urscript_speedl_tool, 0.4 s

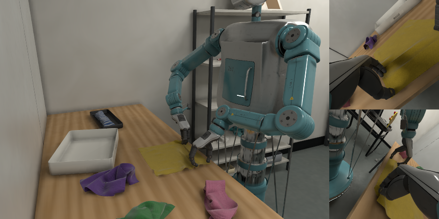R 88 515 1168, 0 100 0, 31 0 -95, 0, tips 16 44 122, 19 56 125, 4 53 123. L 144 518 963, 0 100 0, 92 0 38, 49, tips 15 -14 124, 20 -80 125, 4 -76 125. Base. Camera 532, -1 29 96, 100 2 0

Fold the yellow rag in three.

speedl(in_tool([0.016, -0.002, 0.002, 0.00, 0.00, 0.00]), a=5) # right
rq_move(255) # right
set_thumb([0.000, 0.000, 0.000]) # right
set_index([0.000, 0.000, 0.000]) # right
set_middle([0.000, 0.000, 0.000]) # right
speedl(in_tool([0.001, 0.008, -0.001, 0.01, 0.00, 0.00]), a=5) # left
rq_move(95) # left
set_thumb([0.001, -0.003, 0.001]) # left
set_index([0.000, 0.000, 0.002]) # left
set_middle([0.000, -0.005, -0.001]) # left
set_base([0.000, 0.000, 0.000])
